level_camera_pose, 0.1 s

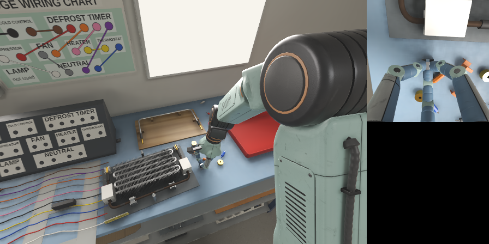R 84 604 379, -17 98 -8, 8 10 99, 1, tips 0 -10 146, 7 5 146, -5 3 145. Base. Camera 633, 0 69 72, 100 0 0
R521651345483598492508510599001t500500500i500500500m500500500 B500500500

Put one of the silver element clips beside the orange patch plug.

R521651345483598492508510599000t500498500i501501500m499501500
